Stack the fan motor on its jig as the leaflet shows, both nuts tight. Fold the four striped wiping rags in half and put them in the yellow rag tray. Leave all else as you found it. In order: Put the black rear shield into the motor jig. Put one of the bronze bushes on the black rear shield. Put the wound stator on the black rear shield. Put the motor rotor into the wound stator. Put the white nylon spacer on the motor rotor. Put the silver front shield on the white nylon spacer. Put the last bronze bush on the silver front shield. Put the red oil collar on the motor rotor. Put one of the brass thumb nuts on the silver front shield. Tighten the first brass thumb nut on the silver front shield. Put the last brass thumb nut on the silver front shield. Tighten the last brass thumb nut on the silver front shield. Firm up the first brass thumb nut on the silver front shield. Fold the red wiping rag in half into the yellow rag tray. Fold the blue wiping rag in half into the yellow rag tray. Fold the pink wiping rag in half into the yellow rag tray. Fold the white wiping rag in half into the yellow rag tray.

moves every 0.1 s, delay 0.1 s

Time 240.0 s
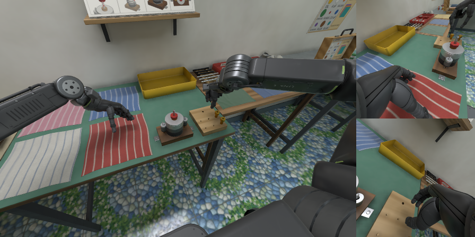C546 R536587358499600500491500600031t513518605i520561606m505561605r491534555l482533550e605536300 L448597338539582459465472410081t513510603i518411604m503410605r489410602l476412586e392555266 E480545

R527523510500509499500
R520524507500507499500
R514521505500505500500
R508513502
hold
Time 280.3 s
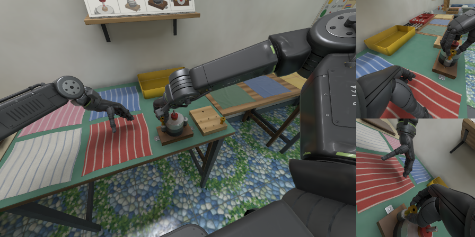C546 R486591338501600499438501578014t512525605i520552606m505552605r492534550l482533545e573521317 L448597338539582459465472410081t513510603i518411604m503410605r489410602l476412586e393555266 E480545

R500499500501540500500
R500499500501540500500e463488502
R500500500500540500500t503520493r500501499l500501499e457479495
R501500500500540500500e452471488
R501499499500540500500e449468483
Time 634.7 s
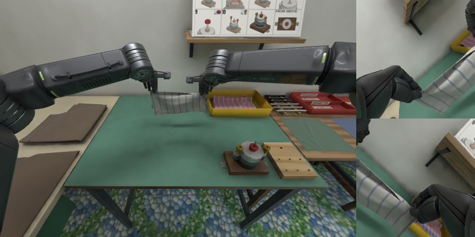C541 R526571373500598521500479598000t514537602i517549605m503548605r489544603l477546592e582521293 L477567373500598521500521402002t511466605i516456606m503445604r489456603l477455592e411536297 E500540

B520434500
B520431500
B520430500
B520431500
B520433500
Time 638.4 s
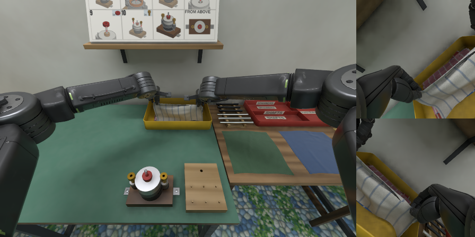C541 R525592381500598521500479598000t514537602i517549605m504548605r489544603l477546592e580533301 L476589384500598522500522402002t511466605i516456606m503445604r489456603l477455592e417547302 E500540

R500518518502500500500 L500520520502500500500
R500518518502500500500 L500520520503500500500
R500518518503500500500 L500520520
R500518519 L500520520
R500518519503500500500 L500520520502500500500
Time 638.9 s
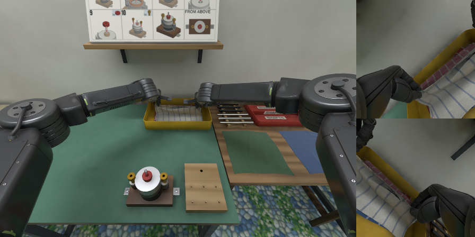C541 R525599388500597523500477597000t514537602i517549605m504549605r489544603l477546592e576539304 L476597392500597524500524403002t511466605i516456606m503445604r489456603l477455592e422553304 E500540

R500517519 L500519520
R501517519 L500519521
R500516520 L500517522
R501515520 L500517522
R500513517 L500514518
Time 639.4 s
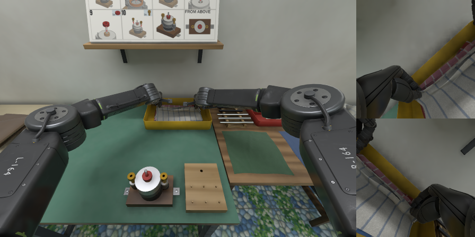C541 R525605396500597525500475597000t514538602i517549605m504549605r489544603l477546592e571546306 L476604399500597525500525403002t511466605i516456606m503445604r489456603l477455592e430558307 E500540

R500509513 L500511514
R500506507
L500502503501500500500
hold
hold
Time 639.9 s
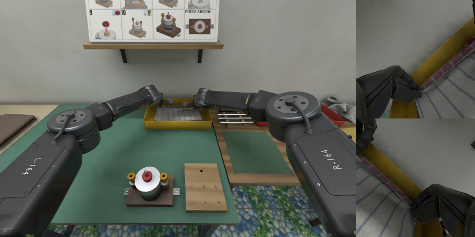C541 R525610402500597526500474597000t514538602i517549605m504549605r489544603l477546592e566550308 L476609406500597525500525403002t511466605i516456606m503445604r489456603l477455592e437562308 E500540

R500499499
hold
R500498499
R500495499501500500500 L500495499501500500500
R500491501502500500500 L500489500502500500500
R500485502503500500500 L500482500503500500500e501490502
R500480503504500500500 L500477501504500500500
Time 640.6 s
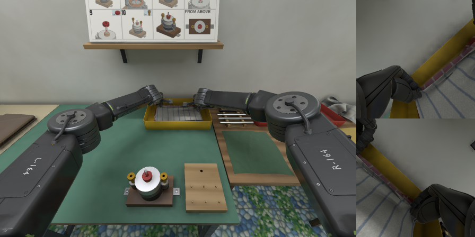C541 R525609402500596526500474596000t514538602i517549605m504549605r489544603l477546592e566550308 L476608406500596526499526404002t511466605i516456606m503445604r489456603l477455592e437562308 E500540

R500477504504500500500 L500473501504500500500
R500475505505500500500 L500471501504500500500
R500475505505500500500 L500471502504500500500
R500476505505500500500 L500471502505500500500
R500476506505500500500 L500472502505500500500
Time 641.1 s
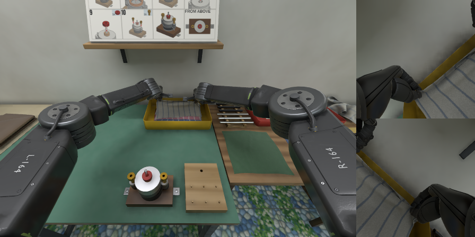C541 R525601404500595532500468595000t514538602i517549605m504549605r489544603l477546592e566547308 L476599408500595531499531405002t511466605i516456606m503445604r489456603l477455592e435556308 E500540

R500475506505500500500 L500471502505500500500
R500475506505500500500 L500471502505500500500
R500476506505500500500 L500471502505500500500
R500476506506500500500 L500471503506500500500
R500476506506500500500 L500472503506500499500
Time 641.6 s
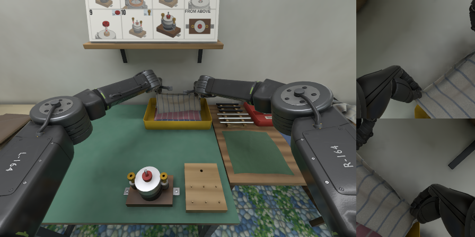C541 R525592408500593538500462593000t514538602i517550605m504549605r489544603l477546592e566544307 L477588409500593537499537407002t511466605i516456606m503445604r489456603l477455592e434552307 E500540

R501476506506500500500 L500472503506500499500
R501477506505500500500 L500472502505500500500e503487499
R501480505504500500500 L500476501504500500500e504488500
R500483503503500500500 L500481501503500500500e504491499
R500489501 L500488500e504496500
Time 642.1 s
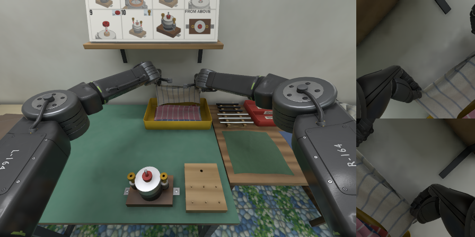C541 R525583411500590544500456590000t514538602i517550605m504549605r489544603l477546592e565541307 L477578411500590544500544410002t511466605i516456606m503445604r489456603l477455592e434548307 E500540

Le504500501
L500497499501500500500
hold
hold
hold
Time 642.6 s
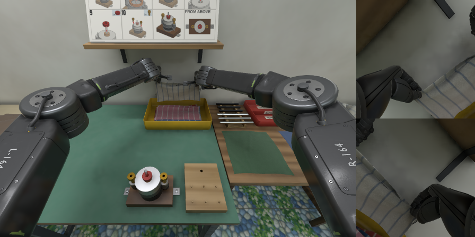C541 R525581411500589545500455589000t514538602i517550605m504549605r489544603l477546592e565541307 L477575412500589545500545411002t511466605i516456606m503445604r489456603l477455592e434547307 E500540

hold
hold
hold
hold
L500499498
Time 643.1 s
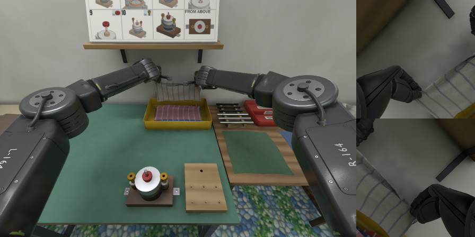C541 R525581411500589545500455589000t514538602i517550605m504549605r489544603l477546592e565541307 L477575412500589545500545411002t511466605i516456606m503445604r489456603l477455592e434547307 E500540

hold
hold
hold
hold
hold
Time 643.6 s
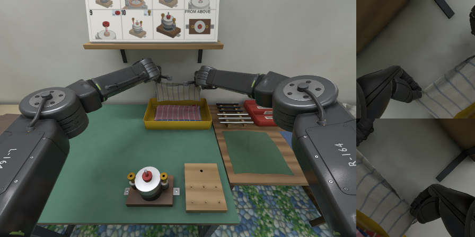C541 R525581411500589545500455589000t514538602i517550605m504549605r489544603l477546592e565541307 L477575412500589545500545411002t511466605i516456606m503445604r489456603l477455592e434547307 E500540

hold
R500501496499500500500 L500501495499500500500
R500503494498500500500 L500502493497500500500
R500504492496500500500 L500504490496500500500
R501505491495500500500 L500504490495500500500
R500506491495500500500 L500506489495500500500
R500507491495500500500 L500507488495500500500
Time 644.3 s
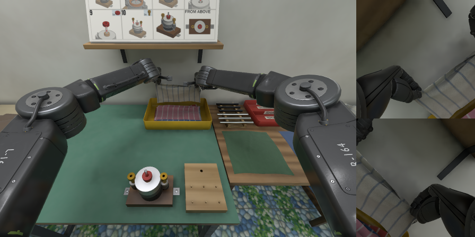C541 R525582410500591542500458591000t514538602i517550605m504549605r489544603l477546592e565540307 L477576410500591542500542409002t511466605i516456606m503445604r489456603l477455592e433547307 E500540

R500508491496500500500 L500508488496500500500
R500508491496500500500 L499508488496500500500
R500508491496500500500 L500509487496500500500
R500507491496500500500 L500509488495500500500
R500507491496500500500 L500509491
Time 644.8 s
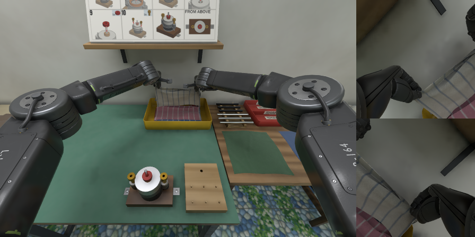C541 R525585407500593537500463593000t514538602i517550605m504549605r489544603l477546592e567540306 L477579406500593537500537407002t511466605i516456606m503445604r489456603l477455592e430547306 E500540

R500507492e499501501 L500510495497500500500
R501508493498500500500e499500500 L500510498498500500500
R501508494498500500500 L500511500498500500500
R501508494498500500500 L500511502
R500508494498500500500 L500511503498500500500
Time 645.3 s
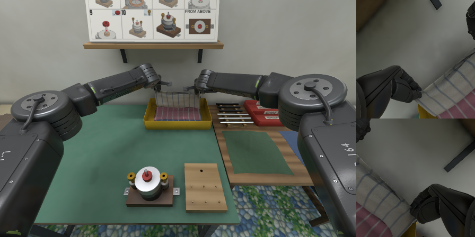C541 R525589404500594533500467594000t514538602i517550605m504549605r489544603l477546592e567540306 L477584404500594533500533406002t511466605i516456606m503445604r489456603l477455592e430549306 E500540

R500508494 L500511504
R500508494498500500500 L500511503
R500508493498500500500 L500511499498500500500
R500509492497500500500 L500510495498500500500
R500509491497500500500 L500510492497500500500
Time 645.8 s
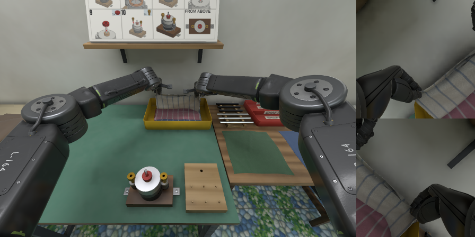C541 R525592402500595531500469595000t514538602i517550605m504549605r489544603l477546592e568540306 L477588405500595531500531405002t511465605i516456606m503445604r489456603l477455592e432551307 E500540

R500509490497500500500 L499509490497500500500
R500509490497500500500 L500509489497500500500
R500509489497500500500 L500509489497500500500
R500510489496500500500 L500511489497500500500e497500499
R500511488 L499513488496500500500e497502500
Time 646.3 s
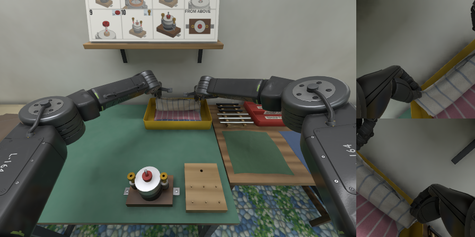C541 R525596399500596527500473596000t514538602i517550605m504549605r489544603l477546592e569541306 L477592402500596527500527404002t511465605i516456606m503445604r489456603l477455592e430552307 E500540

R500512488497500500500 L500514488496500500500e497503499
R500512488497500500500 L500515487496500500500e496506499
R500513488496500500500 L500515487497500500500e496505499
R500512489496500500500 L500515487497500500500
R500512488496500500500 L500515487497500500500
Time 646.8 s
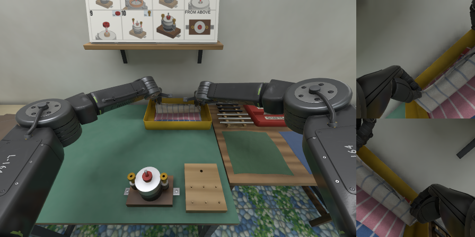C541 R525601395500597522500478597000t514538602i517550605m504549605r489544603l477546592e571542306 L477599397500597523500523403002t511465605i516456606m503445604r489456603l477455592e428554306 E500540

R500512489 L499515488496500501500
R500511490497500500500 L500514489
R500510491 L500513491497500500500
R501509492497500500500 L500512492497500500500
R500509493 L500511492497500500500
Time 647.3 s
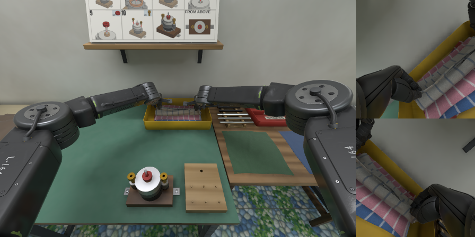C541 R525606391500598519500481598000t514538602i517550605m504549605r489544603l477546592e572543306 L476604394500598519500519402002t511465605i516456606m503445604r489456603l477455592e426555305 E500540

R500509493497500500500 L500511493497500500500
R500509494 L500511493
R500508494497500500500 L500511493498500500500
R500508494 L500510493498500500500
L500507495
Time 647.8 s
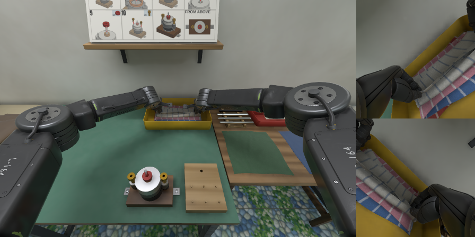C541 R525609389500599516500484599000t514538602i517550605m504549605r489544603l477546592e573544306 L477608391500599516500516401002t511465605i516456606m503445604r489456603l477455592e425557305 E500540

R501503496 L500504496
hold
hold
hold
hold
R500494503501500500500 L500492503501500500500
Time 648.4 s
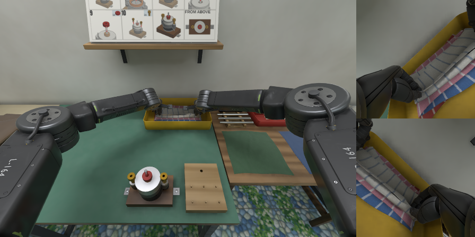C541 R525611388500599514500486599000t514538602i517550605m504549605r489544603l477546592e573544306 L477611390500599514500514401002t511465605i516456606m503445604r489456603l477455592e425558305 E500540

R500488507503500500500 L500485507503500500500
R500483510505500500500 L500479511505500500500
R500481511506500500500 L500477512506500500500
R500481511506500500500 L500477512506500500500
R500481511506500500500 L500476512506500500500
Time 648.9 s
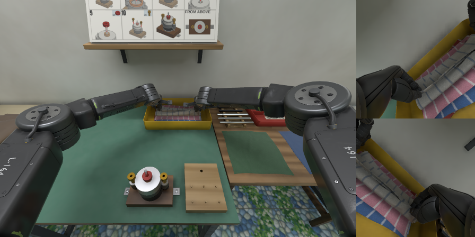C541 R525606392500598519500481598000t514538602i517550605m504549605r489544603l477546592e572543306 L476605394500598519500519402002t511465605i516456606m503445604r489456603l477455592e426557305 E500540

R500479513506500500500 L500474513506500500500
R500478514506500500500 L500471515506500500500e511488503
R500476515506500500500 L500470516507500500500
R500476516507500500500 L500471517507500500500
R500480514506500500500 L500476516506500500500
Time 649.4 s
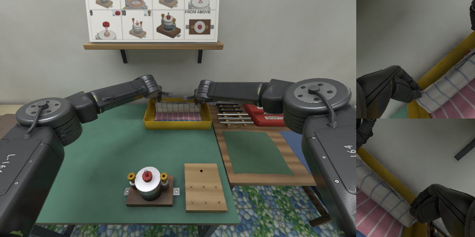C541 R525598397500597526500474597000t514538602i517550605m504549605r489544603l477546592e571542306 L476595400500597526500526403002t511465605i516456606m503445604r489456603l477455592e428553306 E500540

R500486512505500500500 L500483515505500500500
R500491511504500500500 L500488514504500500500
R500493510504500500500 L500491513504500500500
R500493510504500500500 L500492513504500500500
R500493509 L499493512
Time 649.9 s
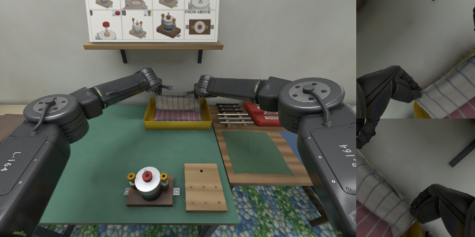C541 R525594403500595532500468595000t514538602i517550605m504549605r489544603l477546592e568542306 L477589406500595532499532405002t511465605i516456606m503445604r489456603l477455592e433551307 E500540

R500496505 L500497508
R501500502 L500501503
R500503498 L500504498
R500504497 L500505496
R500504496499500500500 L500506495500500500500
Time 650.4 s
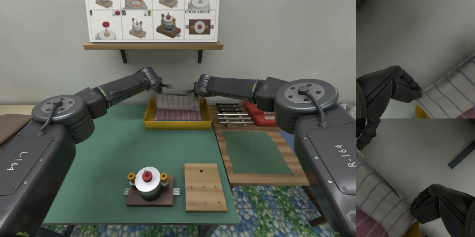C541 R525593405500594534500466594000t514538602i517550605m504549605r489544603l477546592e567542307 L477589409500594533499533406002t511465605i516456606m503445604r489456603l477455592e436552308 E500540

R500504496 L500506495499500500500
R500506494498500500500 L500509492498500500500
R500508491497500500500 L500511489496500500500
R501510488496500500500 L499513486495500500500
R500511487495500500500 L499514485495500500500
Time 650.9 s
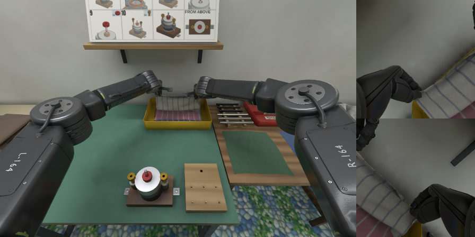C541 R525596403500595531500469595000t514538602i517550605m504549605r489544603l477546592e567543307 L476592407500595531500531405002t511465605i516456606m503445604r489456603l477455592e434553307 E500540

R500512486495500500500 L500515484495500500500
R500514485495500500500 L500517483495500500500
R500515483495500500500 L500518482496500500500
R500515483495500500500 L500518482496500500500e491504499
R500515483496500500500 L500518481496500500500e492504497
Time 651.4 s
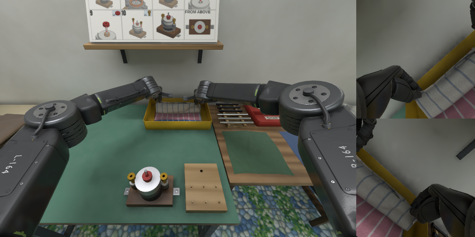C541 R525601398500597525500475597000t514538602i517550605m504549605r489544603l477546592e570543306 L477599401500597525500525403002t511465605i516456606m503445604r489456603l477455592e430555307 E500540

R500515483496500500500 L500518482495500500500e493503498
R501513485496500500500 L500516484495500500500
R500511486496500500500 L500513486496500500500
R500509488496500500500 L499511488496500500500
R500508488496500500500 L500510489497500500500
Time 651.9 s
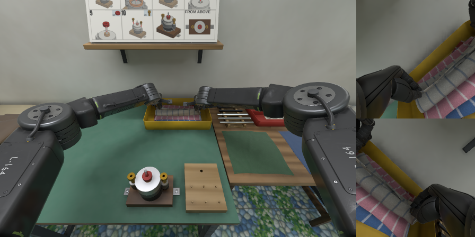C541 R525606392500598520500480598000t514538602i517550605m504549605r489544603l477546592e572544306 L476605395500598520500520402002t511465605i516456606m503445604r489456603l477455592e427556306 E500540

R500508488496500500500 L500510490497500500500
R500508488 L500510490497500500500
R500508489497500500500 L500510489496500500500
R500508489497500500500 L500509490
L500506492497500500500
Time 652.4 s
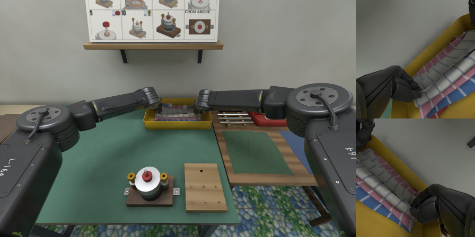C541 R525610388500599516500484599000t514538602i517550605m504549605r489544603l477546592e574544306 L476609391500599516500516401002t511465605i516456606m503445604r489456603l477455592e425557305 E500540

hold
hold
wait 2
R500498499 L500498500
R500493503501500500500 L500491503501500500500
R500487508502500500500 L500484507502500500500
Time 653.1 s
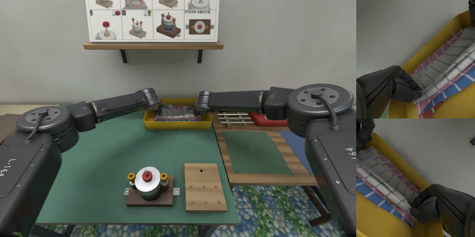C541 R525611387500599514500486599000t514538602i517550605m504549605r489544603l477546592e574544305 L476611390500599514500514401002t511465605i516456606m503445604r489456603l477455592e425558305 E500540

R500481511503500500500 L500477510503500500500
R500479513503500500500 L500474511504500500500
R500478513503500500500 L500473512504500500500
R501478514504500500500 L500473512504500500500
R501476513504500500500 L500472512504500500500
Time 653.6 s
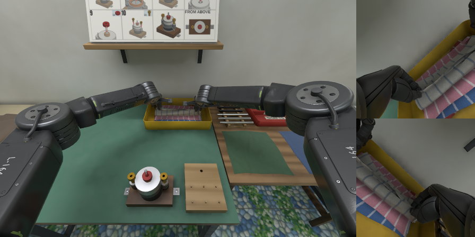C541 R525605391500599517500483599000t514538602i517550605m504549605r489544603l477546592e572543306 L476603394500599517499517401002t511465605i516456606m503445604r489456603l477455592e426555306 E500540

R501475513504500500500 L500471511504500500500e510488503
R500474512504500500500 L500470510
R500474512504500500500 L500469510504500500500
R500474512 L500470510
R500475512503500500500 L500470510504500500500
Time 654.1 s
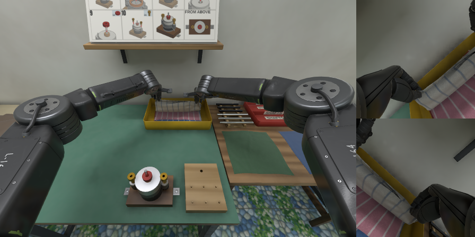C541 R525596397500598522500478598000t514538602i517550605m504549605r489544603l477546592e570541306 L477592399500598521500521402002t511465605i516456606m503445604r489456603l477455592e429551306 E500540

R500477510503500500500 L500472508
R500479508 L500475506
R500481506502500500500 L500478504502500500500
R500482506 L500479503
R500483506502500500500 L500480503502500500500
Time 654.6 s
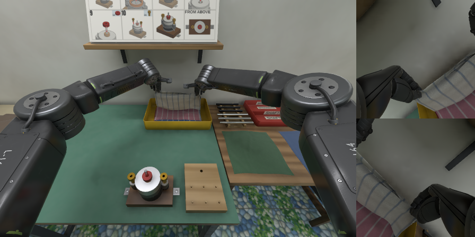C541 R525587401500597525500475597000t514538602i517550605m504549605r489544603l477546592e568539306 L477582402500597524499524403002t511465605i516456606m503445604r489456603l477455592e432547307 E500540

R500484505 L500481503
R500490502 L500488500
R500497498 L500496498
R500502496500500500500 L500502495
R501505495499500500500 L499505494499500500500
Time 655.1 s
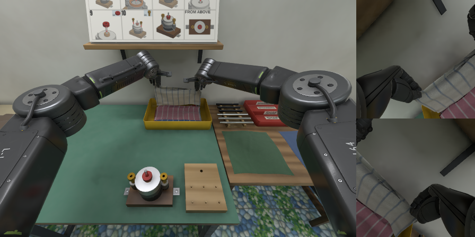C541 R525583403500597526500474597000t514538602i517550605m504549605r489544603l477546592e566538306 L477577404500597526499526403002t511465605i516456606m503445604r489456603l477455592e433545307 E500540

R501506494 L499506494
R501506494 L500507494
R500506494499500500500 L500507494
R500506494 L500507493499500500500e499499500
R500508493 L500508492e497499499
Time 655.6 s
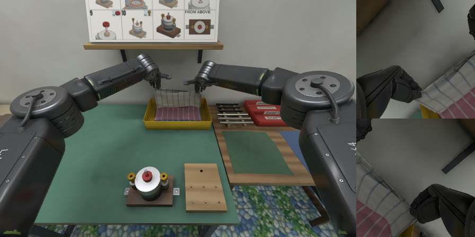C541 R525585402500597525500475597000t514538602i517550605m504549605r489544603l477546592e568538306 L477579402500597525499525403002t511465605i516456606m503445604r489456603l477455592e431546306 E500540

R500509491 L500508490e495501499
R500510490e503499499 L500509489
R500510490 L499510489
R500508493501500500500 L499509494502500500500
R500506497502500500500 L500509500505500500500
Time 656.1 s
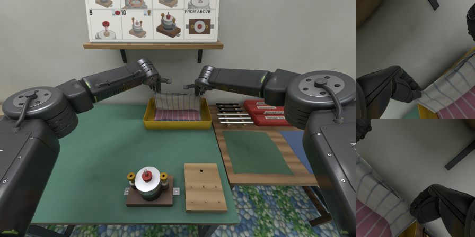C541 R525588399500597525500475597000t514538602i517550605m504549605r489544603l477546592e569538305 L476582399500597524500524403002t511465605i516456606m503445604r489456603l477455592e428546305 E500540

R500504500504500500500 L500508506507500500500
R500504502504500500500 L500507508507500500500
R500503502504500500500 L500506509507500500500
R500503502504500500500 L500504510507500500500
R500503502504500500500 L500504511507500500500
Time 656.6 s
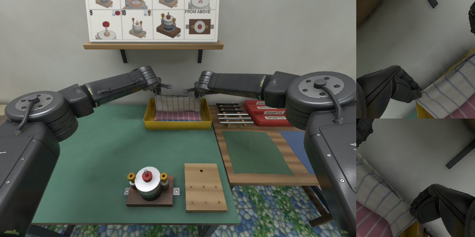C541 R525591399500596529500471596000t514538602i517550605m504549605r489544603l477546592e570538305 L476586401500595531500531405002t511465605i516456606m503445604r489456603l477455592e428549306 E500540

R501503502504500500500 L500504510507500500500
R501504500 L500506506
R500505498 L501507501502500500500
R500506496 L500508498
R500506495 L500509495499500500500
